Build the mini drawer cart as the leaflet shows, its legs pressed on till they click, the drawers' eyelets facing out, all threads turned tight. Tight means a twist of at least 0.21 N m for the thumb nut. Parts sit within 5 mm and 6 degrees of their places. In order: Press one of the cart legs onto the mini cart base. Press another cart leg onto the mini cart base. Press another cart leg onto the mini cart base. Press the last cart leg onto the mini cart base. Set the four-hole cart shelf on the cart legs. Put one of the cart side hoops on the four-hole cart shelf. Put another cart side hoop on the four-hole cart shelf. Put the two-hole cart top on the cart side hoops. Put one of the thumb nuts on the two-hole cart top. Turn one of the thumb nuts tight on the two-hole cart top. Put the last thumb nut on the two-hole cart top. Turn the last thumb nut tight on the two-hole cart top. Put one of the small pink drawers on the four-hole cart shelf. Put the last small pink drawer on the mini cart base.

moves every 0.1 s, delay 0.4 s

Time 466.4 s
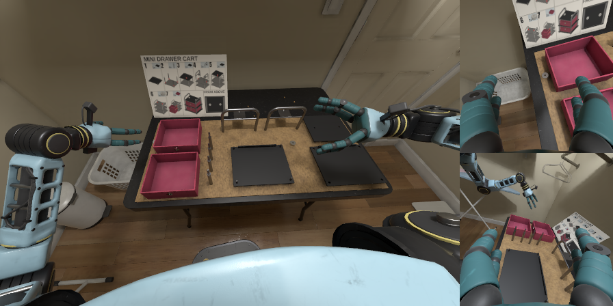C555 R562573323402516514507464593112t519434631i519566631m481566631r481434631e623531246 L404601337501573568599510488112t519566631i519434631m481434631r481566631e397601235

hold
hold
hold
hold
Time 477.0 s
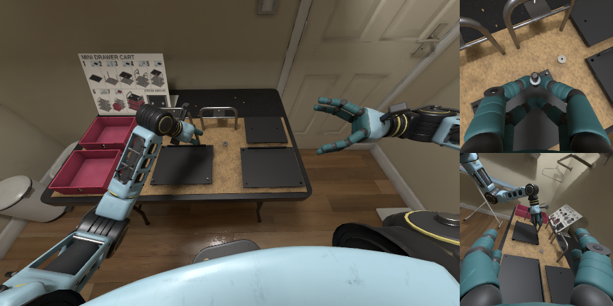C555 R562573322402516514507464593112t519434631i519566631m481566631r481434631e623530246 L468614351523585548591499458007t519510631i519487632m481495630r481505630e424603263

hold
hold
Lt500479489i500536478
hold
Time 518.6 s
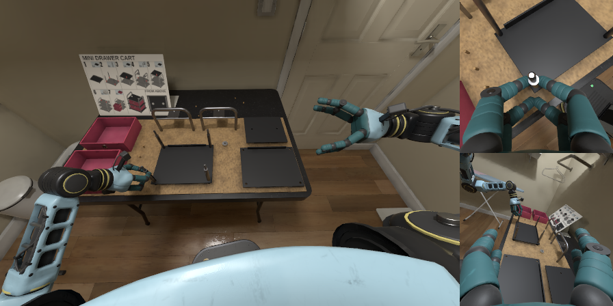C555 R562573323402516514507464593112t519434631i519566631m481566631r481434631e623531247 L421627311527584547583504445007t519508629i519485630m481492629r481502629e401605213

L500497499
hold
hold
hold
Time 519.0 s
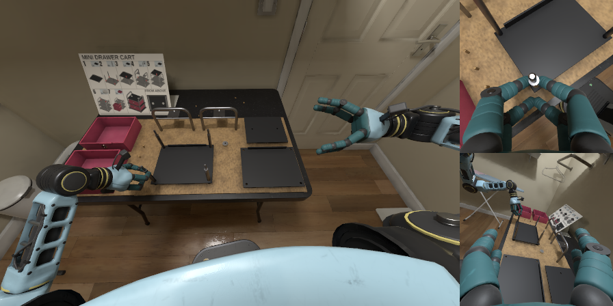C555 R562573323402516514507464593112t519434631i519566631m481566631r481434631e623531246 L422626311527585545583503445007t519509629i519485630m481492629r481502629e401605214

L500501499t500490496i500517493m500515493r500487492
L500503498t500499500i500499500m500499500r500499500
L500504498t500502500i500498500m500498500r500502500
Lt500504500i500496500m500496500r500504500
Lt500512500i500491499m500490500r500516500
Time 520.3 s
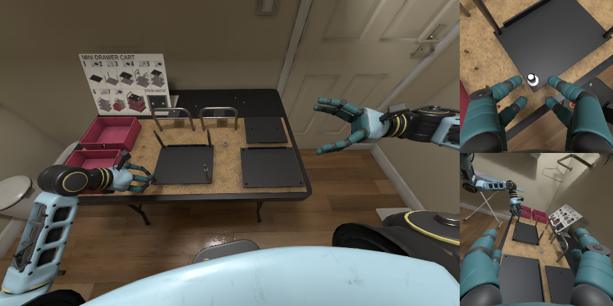C555 R562573323402516514507464593112t519434631i519566631m481566631r481434631e623531247 L422627311527585545583503445036t519524631i519473631m481477631r481523631e401605214

R491487541519517510500e502510515
R492487552522523511500e502513519
R496491561522529510500e502517522
R502499567520535507500e502521522
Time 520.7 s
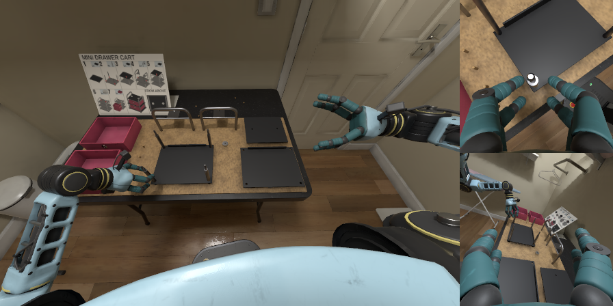C555 R560571327402510520513457589112t519434631i519566631m481566631r481434631e623532248 L422626311527585545583503445034t519524631i519475631m481476631r481525631e401605214

R507513570515540502500e501525524
R511531569508542495500e500529524
R512555564497541486500e498531523
R515579552483536475500e497530521
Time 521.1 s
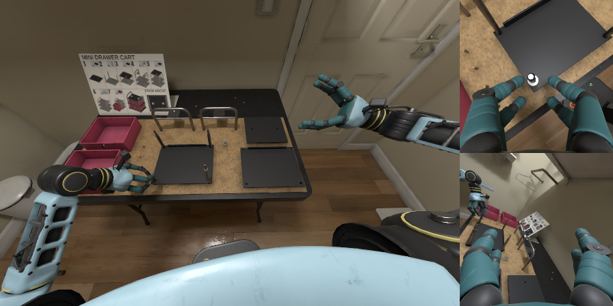C555 R559567346411492545541441570112t519434631i519566631m481566631r481434631e624537255 L422627311527585545583503445034t519524631i519475631m481475631r481525631e401605214

R518595533470526467500e498524516
R523596510460514464500e498514509
R525587488455504466500e498506505
R527572471453496470500e499500504 Le500500500
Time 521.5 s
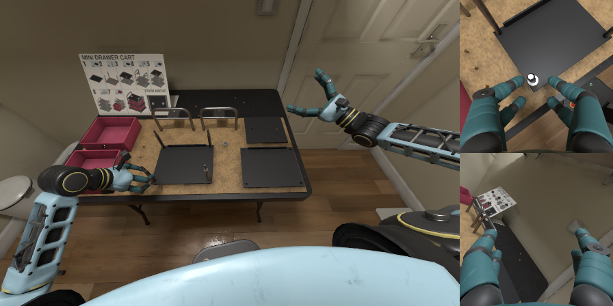C555 R563581368437497578559434545112t519434631i519566631m481566631r481434631e624547263 L422627310527585545583503445034t519524631i519475631m481475631r481525631e401605213

R525556458454490476500
R519541449456485482500
R512526443459482487500
R507513443463481492500
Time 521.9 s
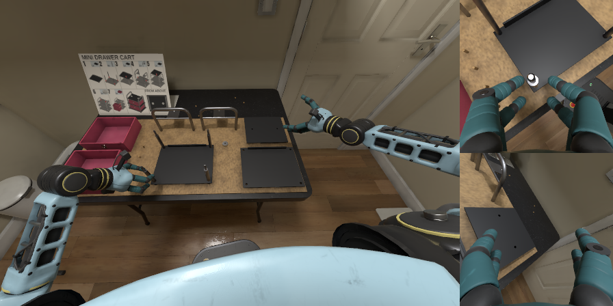C555 R570611369455551574541439567112t519434631i519566631m481566631r481434631e623551265 L422627310527585545583503445034t519524631i519475631m481475631r481525631e401605213

R504504445468481495500
R502497451473482498500
R501494459478484500500
R501493469484488501500
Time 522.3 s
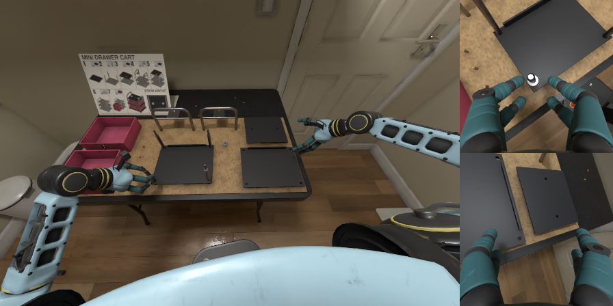C555 R575623352458584535519470594112t519434631i519566631m481566631r481434631e623549265 L422627310527585545583503445034t519524631i519475631m481475631r481525631e401605213

R501494480489492501500
R501496489
R500498495
R500499498499499500500
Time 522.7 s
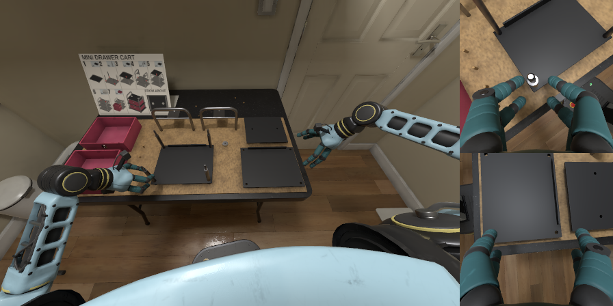C555 R576622338455589505501495600112t519434631i519566631m481566631r481434631e623549265 L422627310527585545583503445034t519524631i519475631m481475631r481525631e401605213

hold
hold
hold
hold
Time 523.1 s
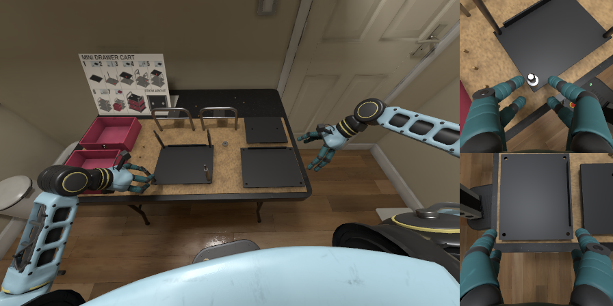C555 R576621335455589499497500600112t519434631i519566631m481566631r481434631e623550266 L422627310527585545583503445034t519524631i519475631m481475631r481525631e401605213

hold
R499499498
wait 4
R500508499t500512500i500488500m500488500r500512500 L498486497t500506500i500495500m500494500r500505500
R500516499 L497471496
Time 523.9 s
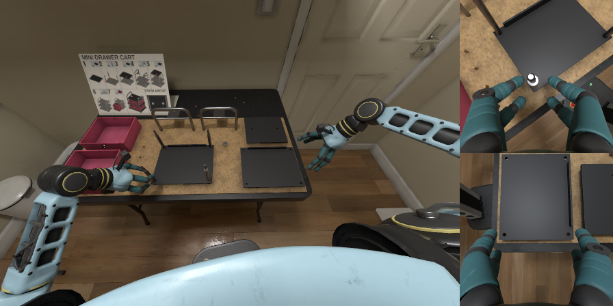C555 R576621335455589499497500600112t519434631i519566631m481566631r481434631e623550266 L422627310527585545583503445034t519524631i519475631m481475631r481525631e401605213

R500525499t500511500i500489500m500489500r500511500 L499454495500501500500
R500529499t500510499i500490499m500490499r500510499 L504444497500502500500
R500528499t500511500i500489500m500489500r500511500 L516441501500506500500
R499523498t500511500i500489500m500489500r500511500 L528445505500509500500
R500514499t500512500i500488500m500488500r500512500 L544460510500514499500
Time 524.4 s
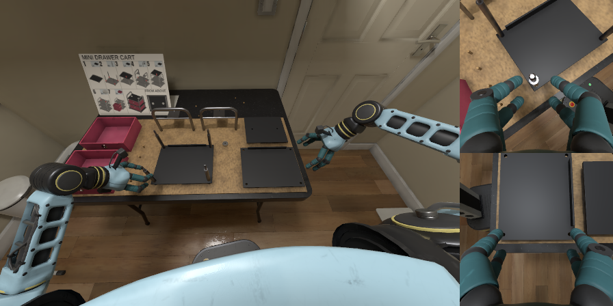C555 R576625335455589498497500600093t519446631i519555631m481555631r481445631e623552266 L421620310527585545583503445043t519530631i519471631m481471631r481529631e399604215

Rt500512500i500489500m500489500r500511500 L557476514500518499500
R500502499t500511500i500489500m500489500r500511500 L565489516500521498500
Rt500505500i500490500m500490500r500510500 L569496517500522498500
Rt500504500i500495500m500495500r500505500 L570498518500522498500
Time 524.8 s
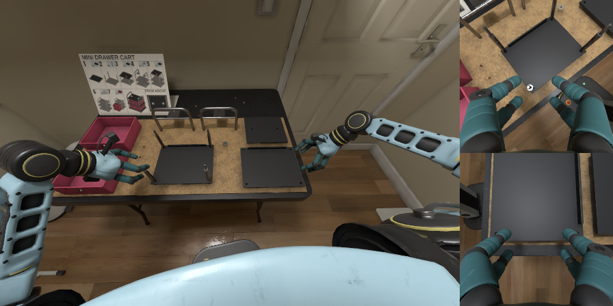C555 R576633335454589498497500600069t519458631i519544631m481544631r481456631e622555268 L428603311530585543579503438044t519530631i519470631m481470631r481530631e395600227

Ri500499500m500499500r500501500 L571499518500522498500
Rt500508498i500491498m500491498r500509498 L571499518500522498500
Rt500501500i500499500m500499500r500501500 L571499518500522498500
Ri500499500m500499500r500501500 L571499518501522498500
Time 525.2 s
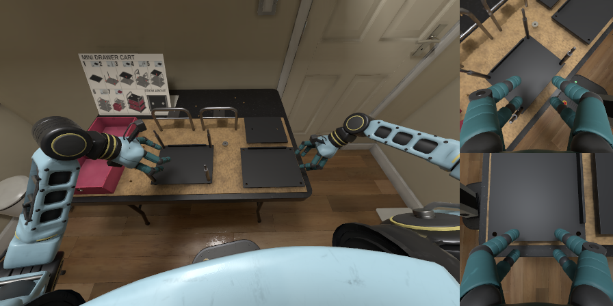C555 R576634335455589499497500600049t519468631i519533631m481533631r481467631e622556268 L449601316540585534563502423044t519530631i519470631m481470631r481530631e399600243

L572500518501522498500
L572502518501522498500
L570506517501522498500
L567516516501521498500
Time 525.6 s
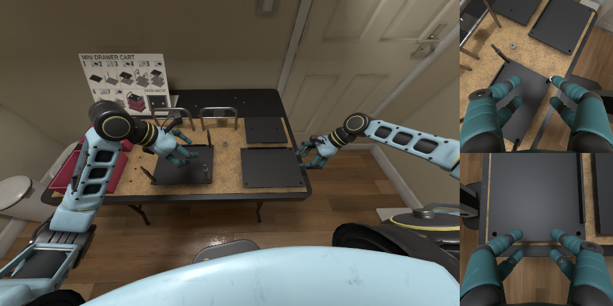C555 R576634334455589499497500600042t519471631i519530631m481530631r481470631e622555267 L471600322548585523543500410044t519530631i519470631m481470631r481530631e410599259

L562527515501519498500
L552542512501516498500
L541554509501512499500
L528561506501508499500
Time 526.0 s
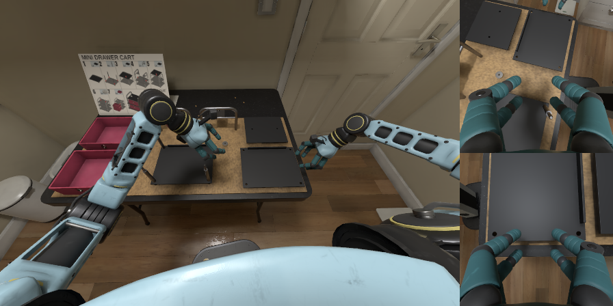C555 R576634334455589499497500600044t519470631i519530631m481530631r481470631e622555267 L493602328553584511521499402044t519530631i519470631m481470631r481530631e423596270

L518563504501505499500
L510555501501503499500
L506543500
L503527499501501500500
